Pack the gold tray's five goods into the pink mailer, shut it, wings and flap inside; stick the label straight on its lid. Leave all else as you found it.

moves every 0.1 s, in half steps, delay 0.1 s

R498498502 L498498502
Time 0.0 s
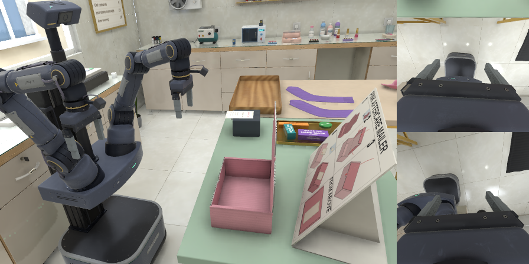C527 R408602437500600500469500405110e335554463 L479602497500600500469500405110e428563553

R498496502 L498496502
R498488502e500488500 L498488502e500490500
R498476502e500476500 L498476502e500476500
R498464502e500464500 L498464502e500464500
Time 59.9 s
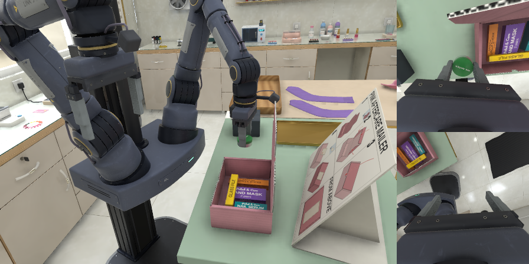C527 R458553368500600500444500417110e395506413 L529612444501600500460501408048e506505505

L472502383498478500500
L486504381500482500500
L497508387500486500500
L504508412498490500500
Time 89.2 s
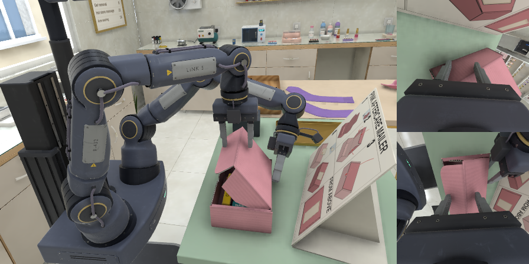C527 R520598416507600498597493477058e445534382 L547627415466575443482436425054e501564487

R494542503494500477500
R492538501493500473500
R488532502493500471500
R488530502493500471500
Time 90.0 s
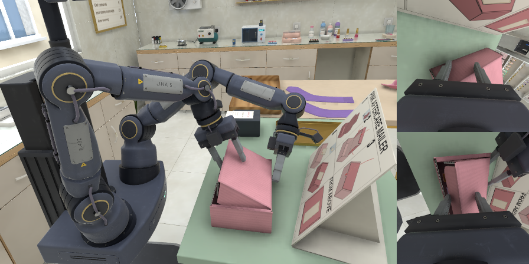C527 R516612417542590490588457480059e433531379 L547627415466575443482436425054e501564486

R488512502503500516500
R488510502507500529500
R488508502509500535500
R488510502509500537500
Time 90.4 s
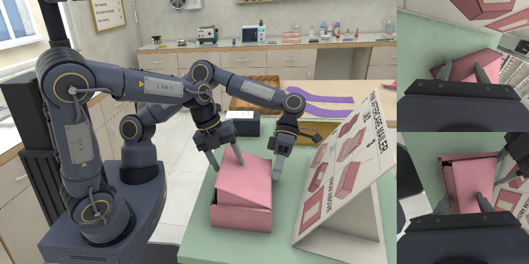C527 R515614417533594492592466479066e435532379 L547627415466575443483436425054e501564486

R490514502509500537500
R491516504509500537500
R493522503508500531500
R494524501506500521500
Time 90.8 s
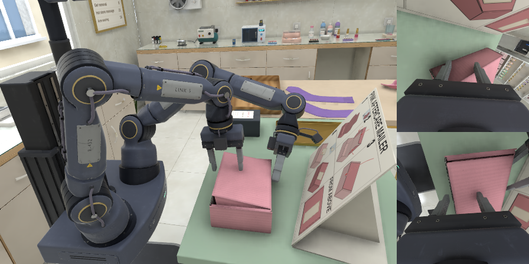C527 R513617418505600498597495477066e446534382 L547627415466575443483436425054e501564486

R496516501504500511500
hold
hold
R497484494498500500500 L509490496
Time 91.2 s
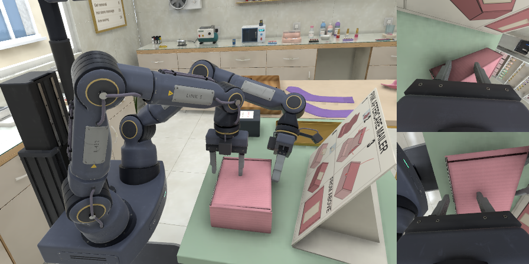C527 R513620418498600501597502477066e449535382 L547627415466575443483436425054e501564486

R497464486498502498500 L519476494500500500471
R500450469499512496500 L515456495
R505448448499526496460 L508436499
R510462425500544498460 L501422504
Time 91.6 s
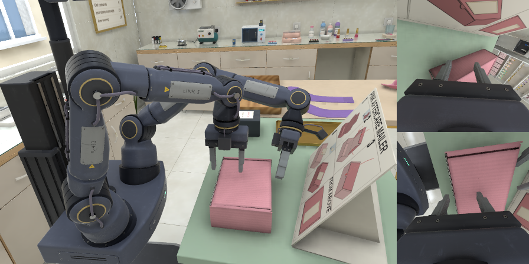C527 R513613415499600500597501474066e445534380 L550622414466575443483436425054e501566484

R516480412500556500460 L495424517498496500500
R519490405500560500460 L485442552494488503500
R518490403498562500460 L476464588491480506500
R517490407498560500471 L471484607487474507500
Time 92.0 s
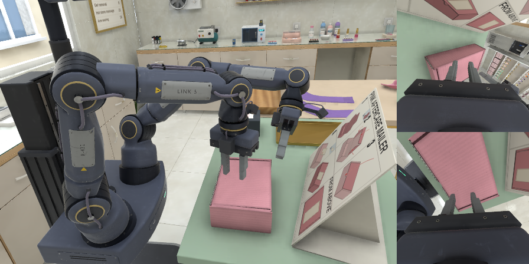C527 R517608393500600500576500435025e442534375 L548606421469573440488434426025e494556494

R518490409500560498500 L470492613487472507500
R513492426500548498500 L470494613489472508500
R509494450498532500500 L470494613489474508500
R505498473498516500500 L471496617487472507500
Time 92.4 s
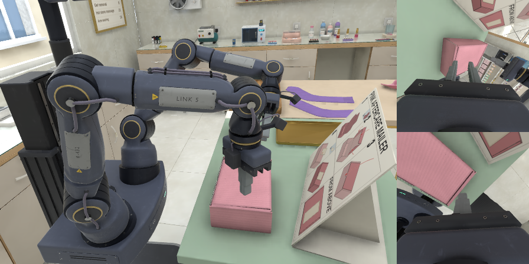C527 R521606376500600500544500410000e443535374 L542605446479566427507427432025e479546514

R501500494500504500500 L470496613487474507500
L471494615489474506500
L471494615489472508500
L472494611489474508500
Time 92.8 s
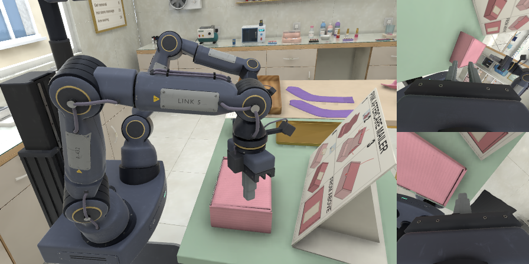C527 R521606374500600500541500409000e444535373 L536604471493557418524421443025e465542524

R498498500 L473496615489474506500
L471496617487472507500
L471494615487472507500
L471494617487474508500
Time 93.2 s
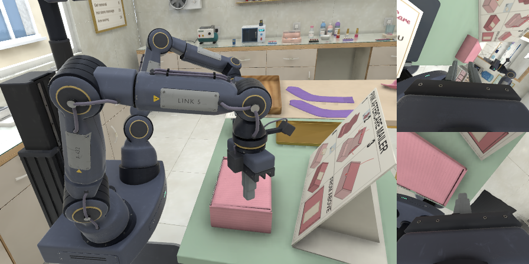C527 R521606374500600500541500409000e444535373 L530603493506551414537419455025e457540527

L474494613489474508500
L475496615489472506500
L472496613487474505500
L474506609486474499500
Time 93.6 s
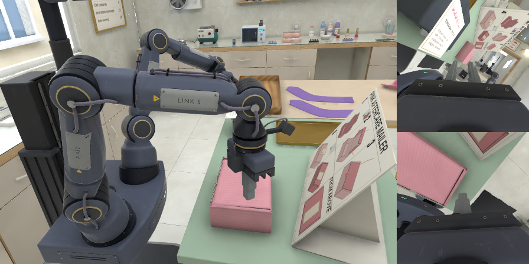C527 R521606374500600500541500409000e444535373 L524602518522543413549417472025e453541531

L476520598485474486500
L482542556483480464500
L488558512484486448500
L494554489488492449500
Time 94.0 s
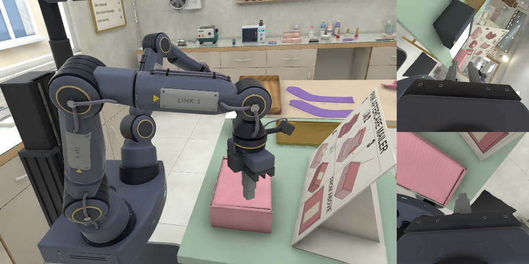C527 R521606374500600500541500409000e444535373 L519608538544525414537407492025e456547540

L497542482493494461500
L497522486496498478500
hold
hold
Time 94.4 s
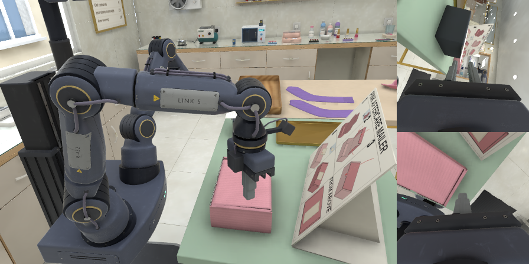C527 R521606374500600499541500409000e444535373 L519616535552509415514401498025e458551544

hold
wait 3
R498500498
R497500496 L497498496
hold
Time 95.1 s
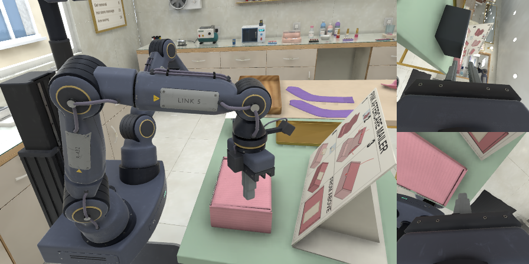C527 R521606374500600499541500409000e444535374 L519616535551509415514401498025e458551544

hold
hold
L506500489
L512502477500500500495
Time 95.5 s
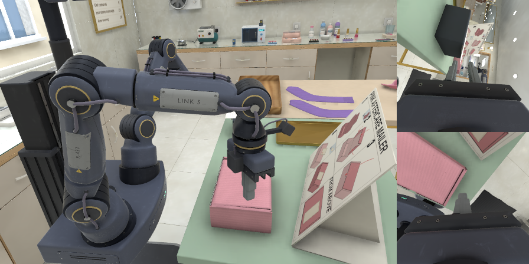C527 R521606374500600499541500409000e444535373 L519616535551509415514401497025e458551544

L515502471
L515502471
L513502473
L510500476
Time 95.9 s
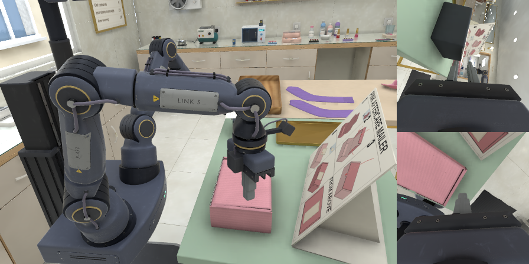C527 R521606374500600499541500409000e444535373 L523617528551509415514401498020e459550542

L505500485
hold
hold
L498498500500500500480
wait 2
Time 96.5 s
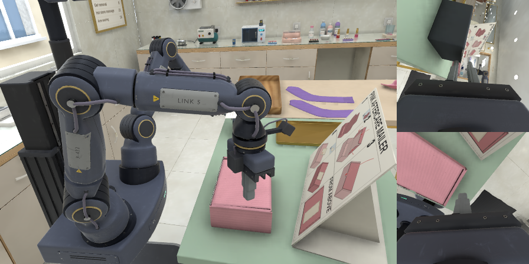C527 R521606374500600499541500409000e444535373 L524617527551509415514401498020e460550542

hold
hold
hold
hold
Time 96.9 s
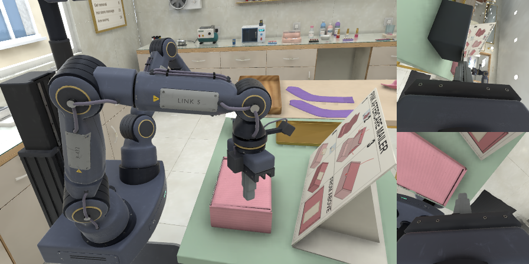C527 R521606374500600499541500409000e444535373 L524617527551509415514401498000e460550542

hold
L496484499502500502500
L492468500503500504500
L488454500501500506500
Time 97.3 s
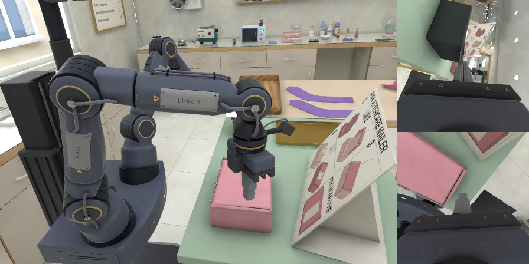C527 R521606374500600499541500409000e444535373 L524615527551511415515401497000e459549541

L487446498501500506500
L486436482501500506500
L484436460501502506500
L486458427
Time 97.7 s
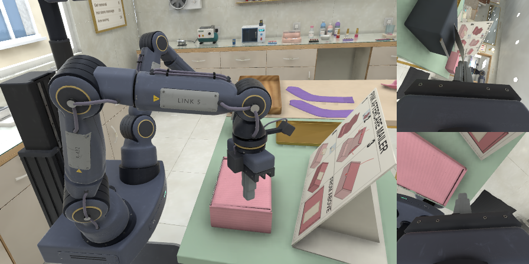C527 R521606374500600499541500409000e444535373 L521603524551514415520402496000e452543535

L489484400
L490498390
L487502388
L488502390
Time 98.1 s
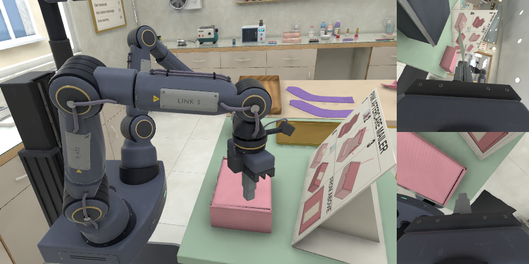C527 R521606374500600499541500409000e444535373 L519600500550514415521402496000e441536525

L489500388
L490500390
L490502392
L490502392
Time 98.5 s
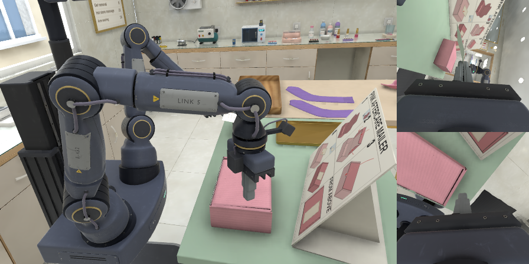C527 R521606374500600499541500409000e444535373 L518601476550514415521402496000e436534522

L490500392
L489500388500502500500
L490500392
L490500390
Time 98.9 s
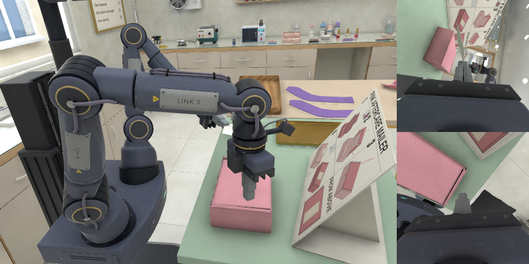C527 R521606374500600499541500409000e444535373 L516601452549514414521402496000e439534522

L490500390500500498500
L491500388
L492500390
L490500394
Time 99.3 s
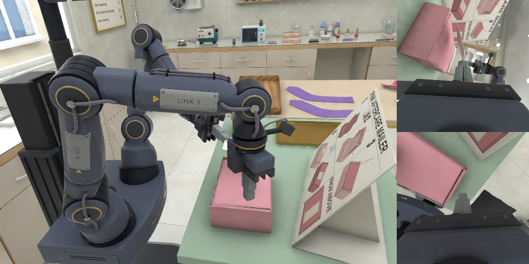C527 R521606374500600499541500409000e444535373 L514601428549514414520402496000e452536521

L492500402500500500500
L493500418
L495500440e544508465
L498498468
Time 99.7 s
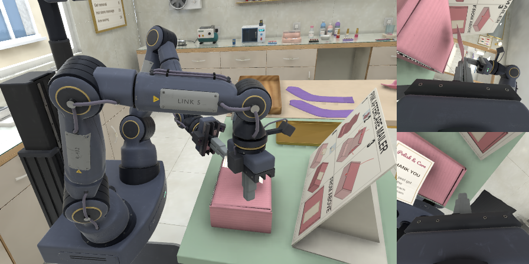C527 R521606374500600500541500409000e444535373 L513602411549515414521402495000e465538513

hold
hold
hold
hold
hold
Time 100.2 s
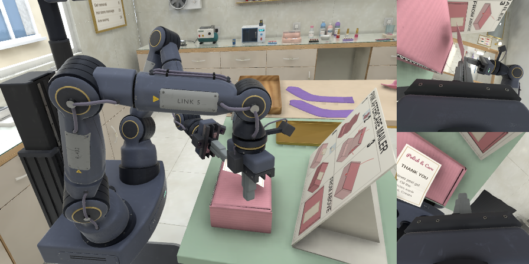C527 R521606374500600500541500409000e444535373 L513602409549514414520402496000e466538512

hold
hold
L498500502
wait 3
R505504517 L498512502500502500500
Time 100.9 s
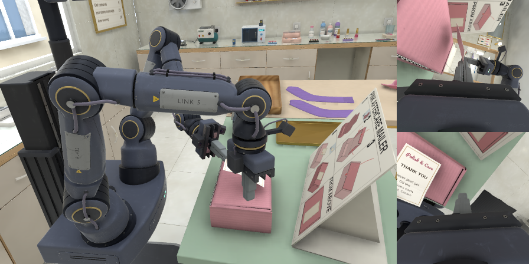C527 R521606374500600500541500409000e444535373 L513602409549514414520402496000e466538512

R511508535 L496526503
R515510546 L493532503500502500500
R515510548 L488528502
R515510550e521502527 L489528504
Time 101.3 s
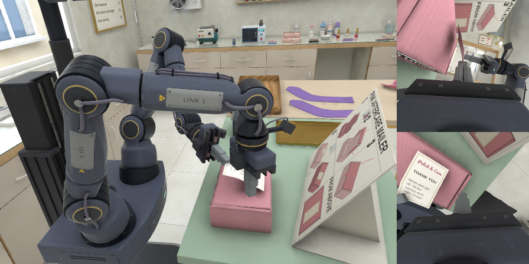C527 R524608381500600500541500409000e448536376 L512607410548514413520402495000e471540510

R515510550 L491524504
R516514552 L492524501
R513518548 L492520501
R511524547 L494512501
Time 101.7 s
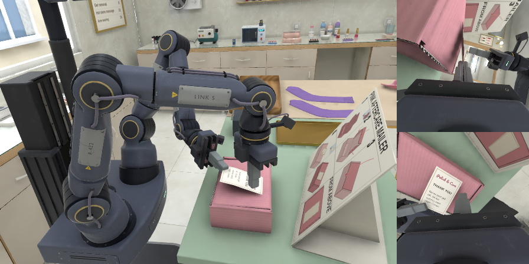C527 R527611391500600499541500409000e451536381 L511612410548514413520402495000e475542508

R510528543
R506528531
R503524518
R500522508
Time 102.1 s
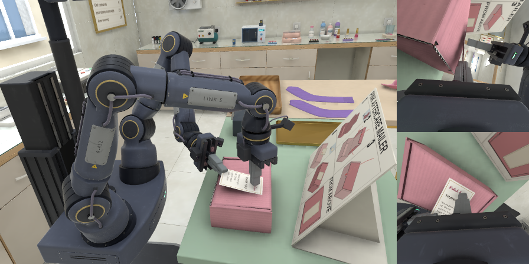C527 R529616399499600499541500409000e455538384 L510614410548514413520402495000e476543507

R498520502
R498512500
hold
hold
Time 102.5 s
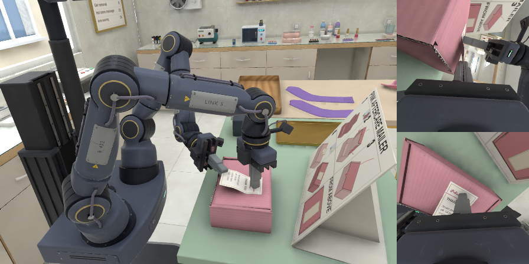C527 R530619401500600500541500409000e456538385 L511614410548514413521402495000e477543507

L498498500500500500510
L498498500500500500509
hold
hold
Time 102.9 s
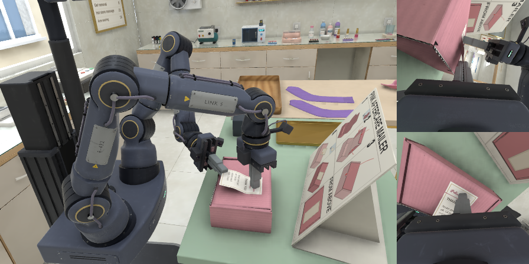C527 R530619401500600500541500409000e456538385 L510614410548514413521402495007e477543507

L494498509
L486494523
L477482541500500502540
L473466554501500506540
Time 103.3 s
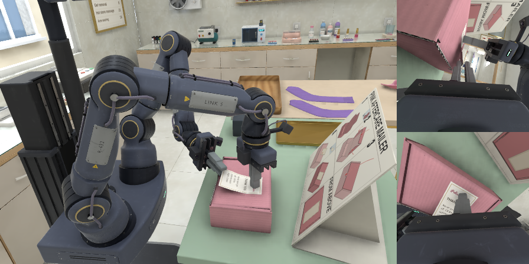C527 R530619401500600500541500409000e456538385 L508613414548514413521402495008e471541511

L472452558502502510540
L472444558502502512540
L476444557505500513535
L480454546504500511500
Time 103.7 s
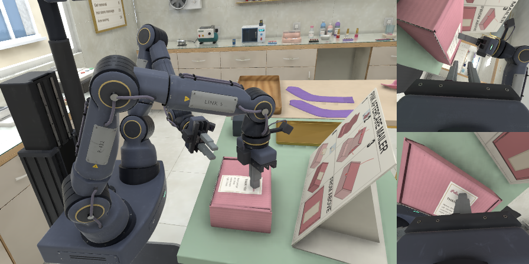C527 R530619401500600500541500409000e456538385 L503603426546519413528404494036e440534522

L486464533502500510500
L493480518501500506500
hold
hold
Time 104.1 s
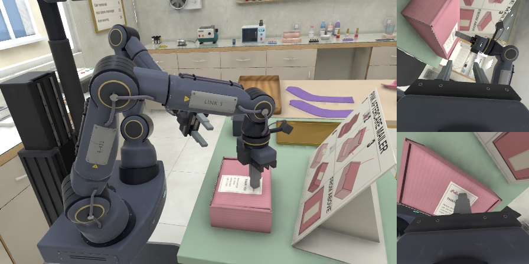C527 R530619401500600500541500409000e456538385 L500597433545523414533406492050e427534522

L498500498
hold
hold
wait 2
R490496502
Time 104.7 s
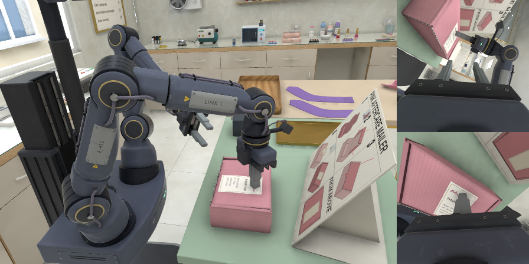C527 R530619401500600500541500409000e456538385 L500597432545523414533406492050e427534522

R478484504
R459486508
R445498512
R459510510
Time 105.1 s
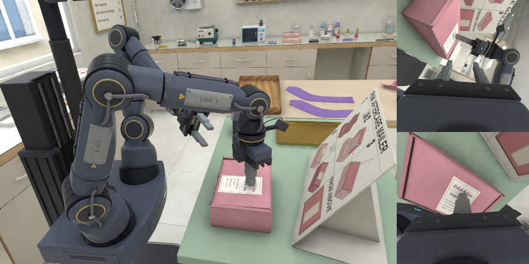C527 R524618402500600500541500409000e450535383 L500597432545523414533406492050e427534522

R480516504
R494512501
hold
hold
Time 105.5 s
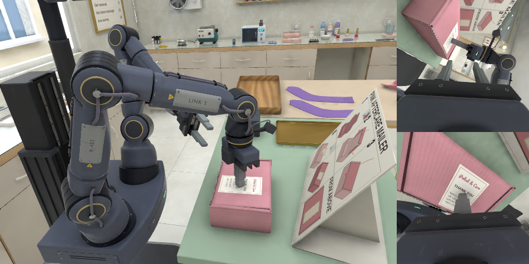C527 R520620403500600500541500409000e449535383 L500597432545523414533406492050e427534522

R488494502
R474484505
R457486510
R447498512
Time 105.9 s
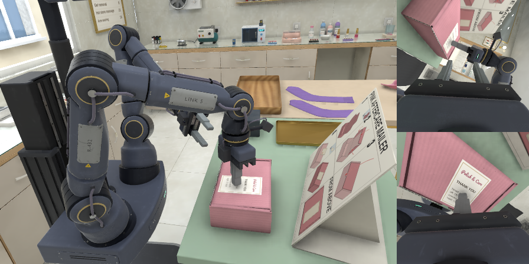C527 R516618404500600500541500409000e447534382 L500597432545523414533406492050e427534522

R463512509
R485518505
R496512501
hold
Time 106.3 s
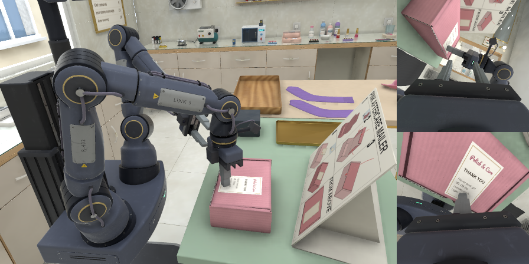C527 R510620405500600500541500409000e442533381 L500597432545523414533406492050e427534522

hold
R498486500
R496464499500502500540
R490440490500504500540
R479428477500506500540
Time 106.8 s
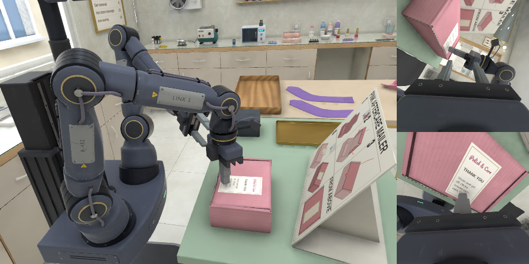C527 R510617405500600500540500408000e440533380 L500597432545523414533406492050e427534522

R471420467500512500540
R466424462500514500540
R469438465500512500540
R477456474500508500540
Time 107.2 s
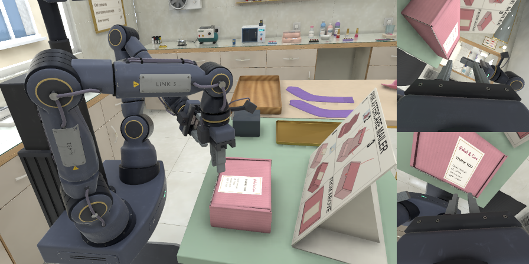C527 R505601399500600500533500406030e431532374 L500597432545523414533406492050e427534522

R488478488498504502540
R495492497498502502540
R498500500500500500527
hold
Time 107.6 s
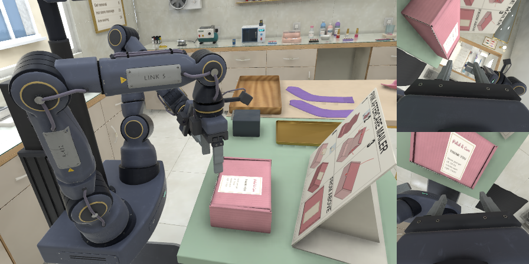C527 R502595395499600499529500404088e428532372 L500597432545523414533406492050e427534522

hold
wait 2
R500500502
hold
hold
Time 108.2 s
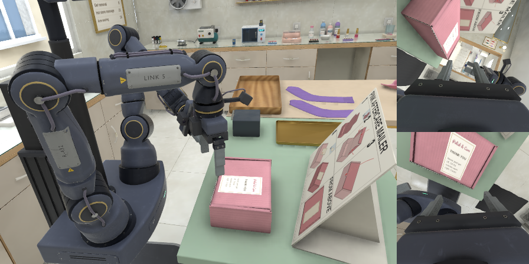C527 R502595395500600500529500404100e427532372 L500597432545523414533406492050e427534522

hold
hold
hold
hold
